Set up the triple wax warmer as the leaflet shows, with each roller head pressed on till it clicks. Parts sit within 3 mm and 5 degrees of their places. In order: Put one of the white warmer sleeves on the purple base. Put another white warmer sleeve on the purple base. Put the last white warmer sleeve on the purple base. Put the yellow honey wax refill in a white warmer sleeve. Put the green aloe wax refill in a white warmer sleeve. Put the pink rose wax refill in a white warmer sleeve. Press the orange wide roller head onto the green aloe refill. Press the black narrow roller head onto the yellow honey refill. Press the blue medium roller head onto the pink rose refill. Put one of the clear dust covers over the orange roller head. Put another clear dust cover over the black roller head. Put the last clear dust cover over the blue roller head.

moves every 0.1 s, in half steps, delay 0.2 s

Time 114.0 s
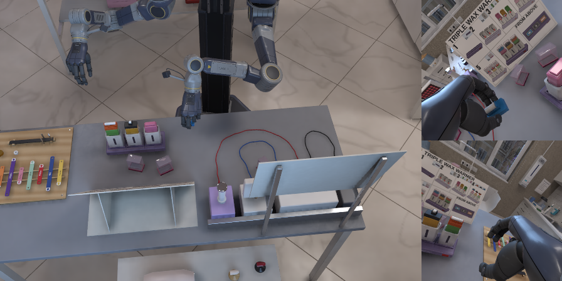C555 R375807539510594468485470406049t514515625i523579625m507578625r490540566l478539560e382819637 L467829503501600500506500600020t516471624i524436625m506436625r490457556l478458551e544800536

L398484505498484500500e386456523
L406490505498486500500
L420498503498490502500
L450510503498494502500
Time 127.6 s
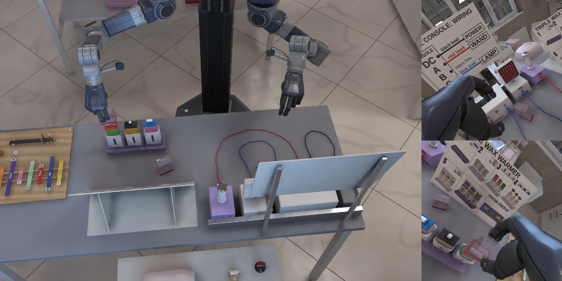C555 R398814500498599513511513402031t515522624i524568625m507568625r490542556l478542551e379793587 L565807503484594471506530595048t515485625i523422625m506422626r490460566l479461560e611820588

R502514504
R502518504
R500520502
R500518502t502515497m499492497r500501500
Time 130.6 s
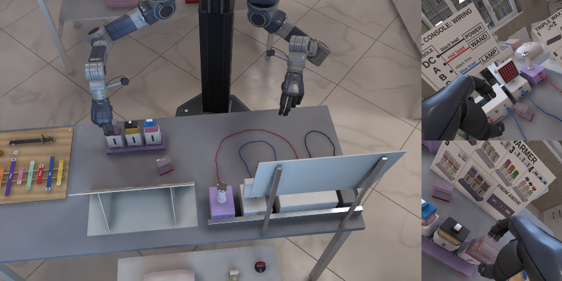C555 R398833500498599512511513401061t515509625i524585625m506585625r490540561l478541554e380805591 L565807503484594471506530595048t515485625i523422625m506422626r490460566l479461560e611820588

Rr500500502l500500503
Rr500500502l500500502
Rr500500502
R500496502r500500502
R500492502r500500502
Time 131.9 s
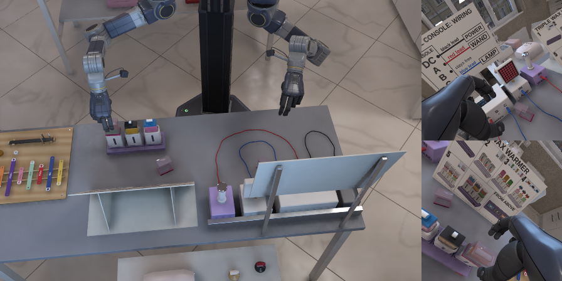C555 R404819497497599512516512402063t515507625i524585625m506586625r490540566l478539559e380796586 L565807503484594471506530595048t515485625i523422625m506422626r490460566l479461560e611820588

R593508453502484500500
R593514453500484500500
R591520455500484500500
R589526457500484500500
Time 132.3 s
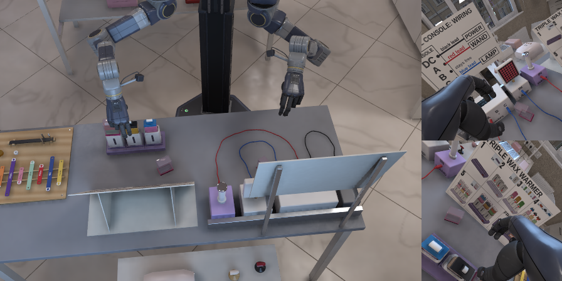C555 R422820488496599513526514404063t515507625i524585625m506586625r490540566l478539559e388794573 L565807502484594471506530595048t515485625i523422625m506422626r490460566l479461560e611820588

R587534457500484500500e553500449
R582548461500484500500e553506455
R572562465500484500500e554518463
R556572473500486500500
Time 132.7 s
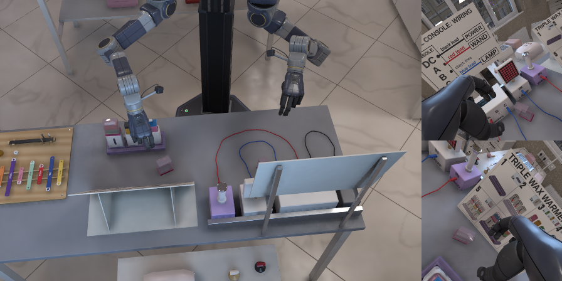C555 R444830477494599514539515409063t515507625i524585625m506586625r490540566l478539559e400795561 L565807503483594471506530595048t515485625i523422625m506422626r490460566l479461560e611820588

R534576484500488500500
R516566494500490498500
R506546500
R500526502498498500500
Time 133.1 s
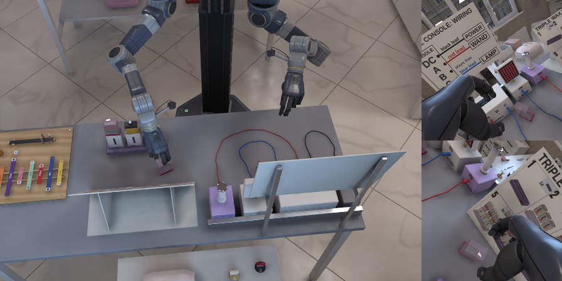C555 R451846473493599515547516413063t515507625i524585625m506586625r490540566l478539559e408801558 L565807502483594471506530595048t515485625i523422625m506422626r490460566l479461560e611820588

hold
hold
hold
hold
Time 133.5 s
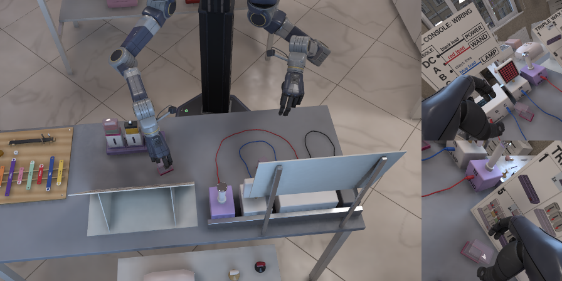C555 R451848473492599514547516413063t515507625i524585625m506586625r490540566l478539559e409803558 L565807503483594471506530595048t515485625i523422625m506422626r490460566l479461560e611820588

R498508500t500504500i500495500m500495500
R498518500
R500528502t500504500i500495500m500495500
R500538502t500504500i500495500m500495500
R500542502t500504500i500495500m500495500e506514502
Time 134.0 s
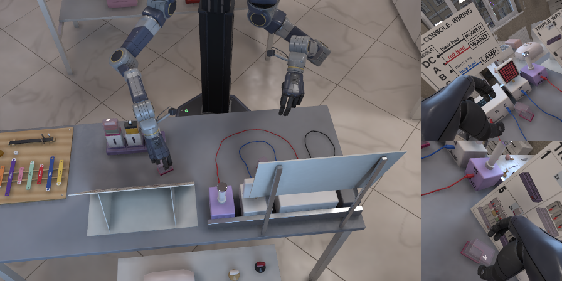C555 R451853473492599514547516413054t515511625i524580625m506580625r490540566l478539559e409805558 L565807503483594471506530595048t515485625i523422625m506422626r490460566l479461560e611820588

R500538502t500504500i500495500m500495500e506512502
R498528502t500504500i500495500m500495500e506510502
R498518502t500504500i500495500m500495500
R498510504t500504500i500495500m500495500
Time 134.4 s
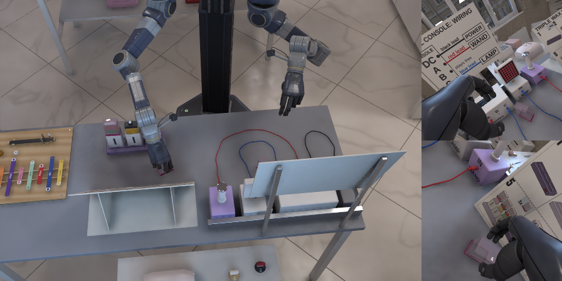C555 R451861473492599514547516413042t515516625i524573625m506573625r490540566l478539559e410808559 L565807503483594471506530595048t515485625i523422625m506422626r490460566l479461560e611820588

Rt500505500i500495500m500495500
Rt500505500i500495500m500495500
Rt500505500i500495500m500495500
Rt500504499i500499499m500499499
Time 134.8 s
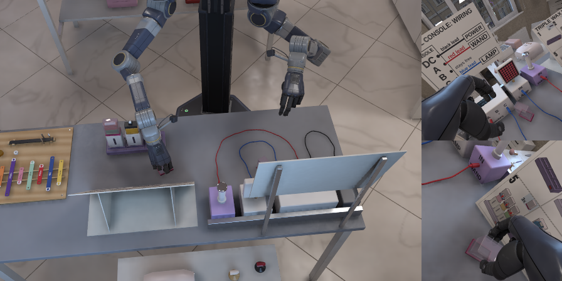C555 R451862473492599514547516413033t515520625i524568626m506568626r490540566l478539559e410809559 L565807503483594471506530595048t515485625i523422625m506422626r490460566l479461560e611820588

Rt500510498i499497499m500497498r500500498l501500499
Rt501515497i499495499m500495498r500500497l501500497
R500498502t501515497i499493499m500493498r500500497
Rt501515497i499491498m499492498r500500497l501500497
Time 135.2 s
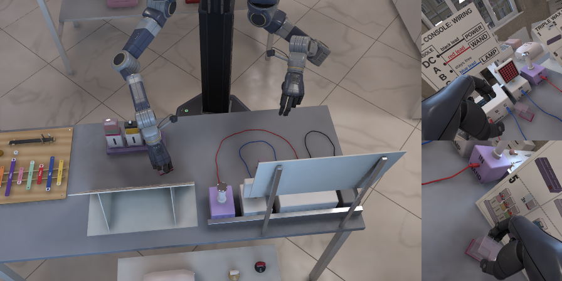C555 R451862473492599514547516413031t515522624i524568625m507568625r490540564l479539558e410809559 L565807503483594471506530595048t515485625i523422625m506422626r490460566l479461560e611820588

Rm499491497r500500497
Rr500500497l500500498
Rr500500497l500500498
R498496502
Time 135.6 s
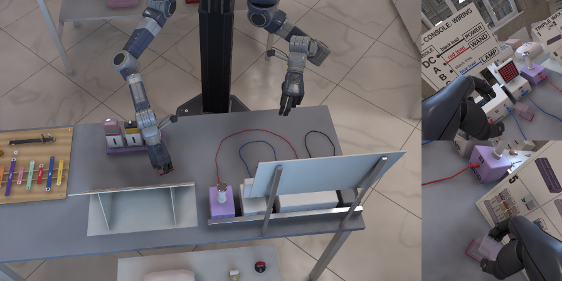C555 R451862473492599514547516413031t515522624i524568625m506568625r490540560l479540554e410809559 L565807503483594471506530595048t515485625i523422625m506422626r490460566l479461560e611820588

R498484502i499492498m500492498r500501498l500501498
R498468502
R498446504500506498500
R496426506500510498500r499501499l500501499
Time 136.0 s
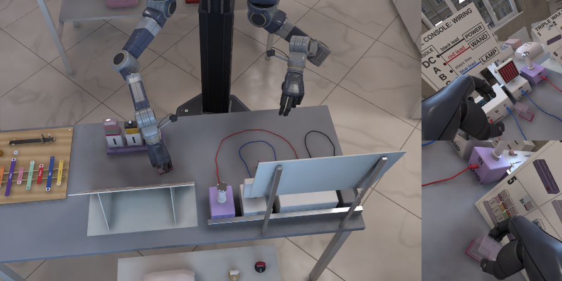C555 R451857473493599514547516413031t515522624i524568625m506568626r491541558l479541552e410807559 L565807502483594471506530595048t515485625i523422625m506422626r490460566l479461560e611820588

R492410508498512500500e482458494
R488400512498514500500e480454496
R480398518500516500500m500492497r500501499e480456500
R472402526500516500500e474456506
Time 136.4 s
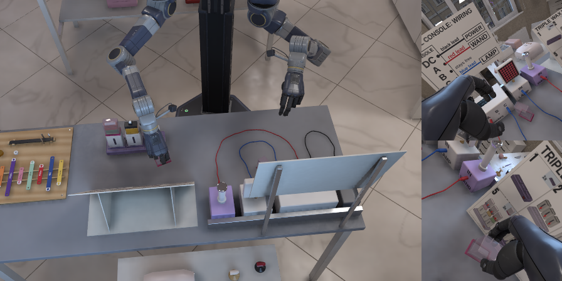C555 R449837475494599513538514409031t515522624i524568625m506568626r490541557l478541552e406800559 L565807503483594471506530595048t515485625i523422625m506422626r490460566l479461560e611820588

R462412534500514500500e466460516
R452420543500514500500
R443434553500516500500
R433448561500516500500
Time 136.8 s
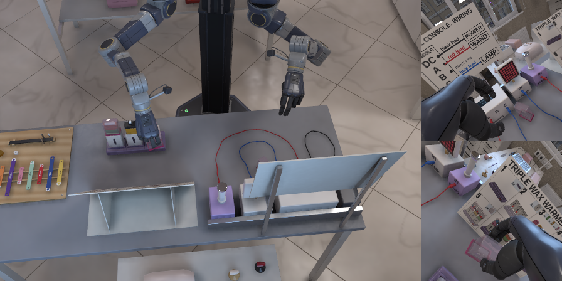C555 R440818483496599513527514405031t515522624i524567625m507568626r490542556l478541551e398791563 L565807503483594471506530595048t515485625i523422625m506422626r490460566l479461560e611820588

R427460565500514498500
R427472567500514498500e451498557
R433484563500514500500e457502557
R443496553500512500500e467508550
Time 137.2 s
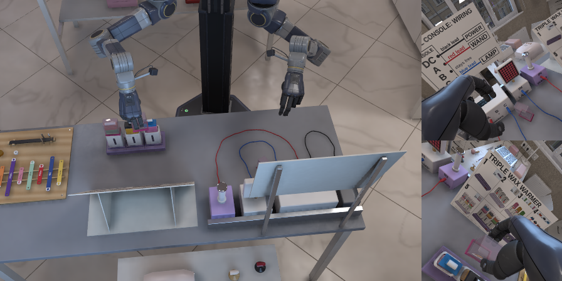C555 R424810496498599512515513402031t515522624i524567625m507568626r490542556l478541551e386790574 L565807503483594471506530595048t515485625i523422625m506422626r490460566l479461560e611820588

R464510532
R484520514502502500500
R496514504
hold
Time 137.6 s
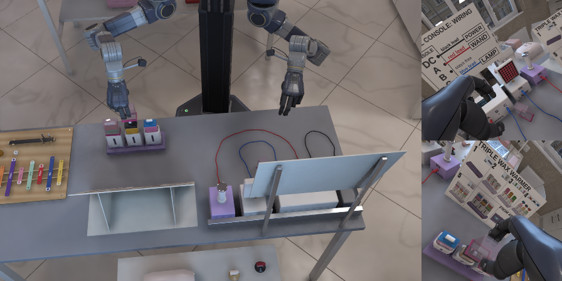C555 R417813502499599513511513401031t515522624i524567625m507568626r490542556l478541551e381793583 L565807503484594471506530595048t515485625i523422625m506422626r490460566l479461560e611820588

hold
hold
R500504504500502502500
R500510502498502502500
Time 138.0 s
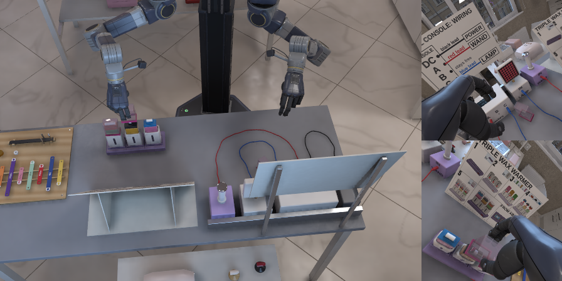C555 R417813502498599513511513401031t515522624i524567625m507568626r490542556l478541551e381793583 L565807503483594471506530595048t515485625i523422625m506422626r490460566l479461560e611820588

R502514502498502502500
R502514502
R500514502
R500516502
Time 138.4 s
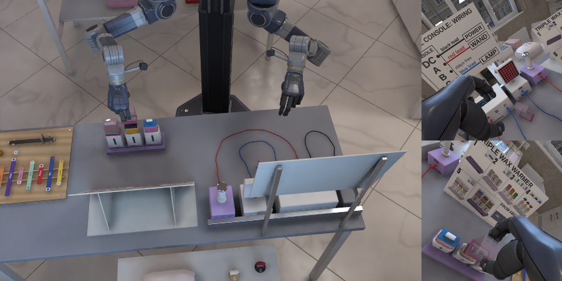C555 R418816502497599512509513401031t515522624i524567625m507568626r490542556l478541551e381795583 L565807503483594471506530595048t515485625i523422625m506422626r490460566l479461560e611820588

R500518502
R500520502
R500520502
R500520504
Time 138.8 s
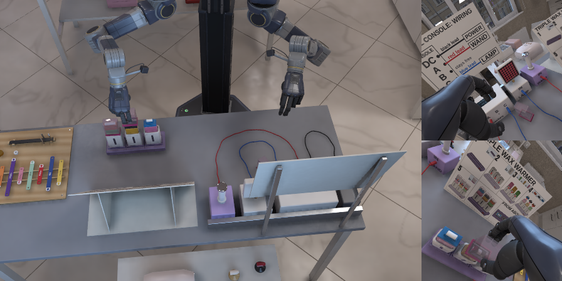C555 R418820502497599512509513401031t515522624i524567625m507568626r490542556l478541551e381798584 L565807503483594471506530595048t515485625i523422625m506422626r490460566l479461560e611820588

R500522504
R500526502
R500530502e498512510
R500530502
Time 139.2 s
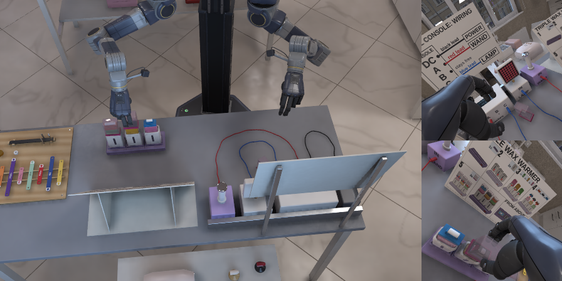C555 R418826502497599512509513401031t515522624i524567625m507568626r490542556l478541551e382801585 L565807503483594471506530595048t515485625i523422625m506422626r490460566l479461560e611820588

R500526502
R500522502
R500516502
R500510502
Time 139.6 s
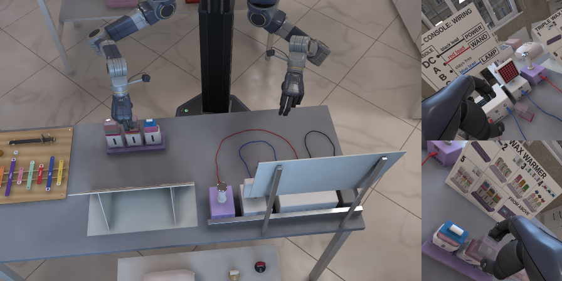C555 R418832502497599512509513401031t515522624i524567625m507568626r490542556l478541551e382804587 L565807503484594471506530595048t515485625i523422625m506422626r490460566l479461560e611820588

hold
hold
Rt502511498i499494499m499494498r500501499 L496506496498504498500t500503500i500496500m500496500
Rt501504499i500498499m500498499r500501500 L492516486498510496500t500507500i500492500m500492500
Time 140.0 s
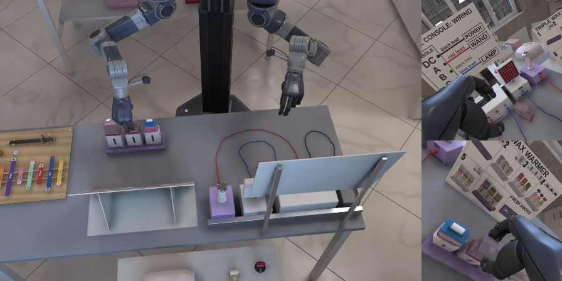C555 R418833502497599512509512401031t515522624i524567625m507567626r490542556l478541551e382805587 L565807503483594471506530595048t515485625i523422625m506422626r490460566l479461560e611820588

Rt500499500i500501500m500501500r500499500 L490526478500518494500
R500498502t500498500i500502500m500502500r500499500 L488534472500524492500
R500492502t500497500i500503500m500503500 L484540466498528492500i500499500m500499500
R500484502t500496500i500504500m500504500 L482542462498532492500
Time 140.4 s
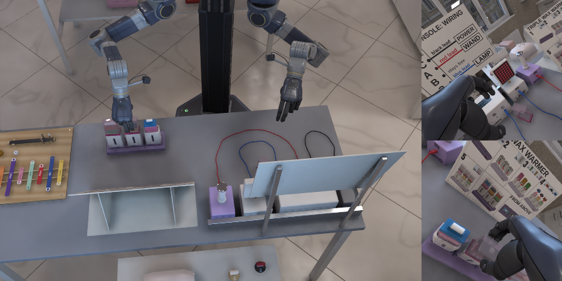C555 R418833502497599512509513401034t515520625i524569625m506569626r490542556l478541551e382805587 L563813498484595473519530593062t515491625i524414625m507414625r490460566l479461560e609822587

R500478502t500490500i500512500m500513500r500500503l500499501 L482544460496534490500
R500470504t500493500i500512500r500499504l500498505 L482544460494532490500
R500454504498500500500i500508500r500499507l500499504 L482546460494532490500e490498476
R498440506494502498500 L482546462494534490500
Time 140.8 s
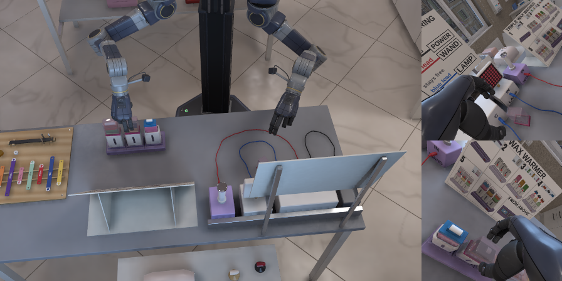C555 R418829502497599512509512401054t515512625i524580626m507581626r490541559l478540553e381802586 L559823489485596475544530585063t515492625i524414625m507414625r490460566l479461560e606823583

R492440516486508494500r500500504l500500502 L484546462494534490500
R484448528478512490500e481506544 L482546462494532490500
R476458538474514488500r500500502 L482546466492532492500
R473466546472514488500l501500502 L484548468490532492500
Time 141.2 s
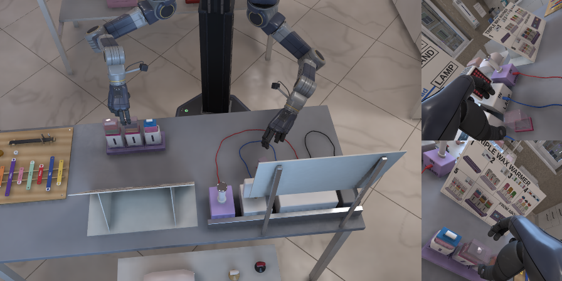C555 R416816505502600502504502400057t515511624i524583626m506583626r490541565l478540557e379800591 L555834479485596475566528569063t515492625i524414625m507414625r490460566l479461560e603822576

R471474548472514490500 L488546472492530494500
R473478548474514492500 L490542480494526494500
R477482544478512492500l500499501 L496536490494518496500
R478484538480510494500 L498528496496510498500
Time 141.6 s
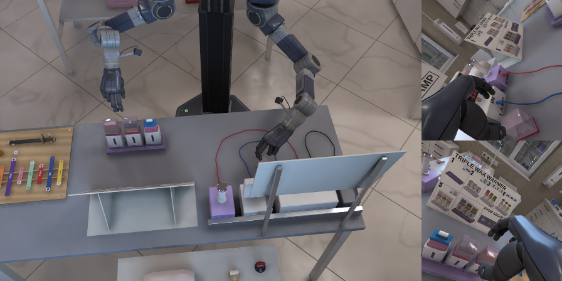C555 R410810514508598480493481402057t515511624i524583626m506583626r490541566l479540559e377810607 L552844473484595474582528551063t515492625i524414625m507414625r490460566l479461560e599823570

R484488528486508496500 L500514500
R490492520492506498500 L500504502
hold
hold
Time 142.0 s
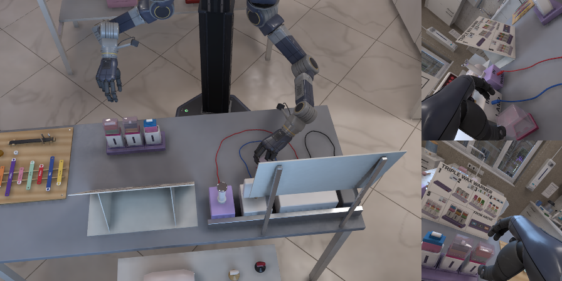C555 R406807520510594468485469406057t515511624i524583626m506583626r490541566l479539559e379817616 L552848472484595473584528547063t515492625i524414625m507414625r490460566l479461560e597824569

R500500502
hold
Lt500497500i500504500m500504500
L502506504500502500500t500496500i500505500m500505500
L502516504t500496500i500505500m500505500
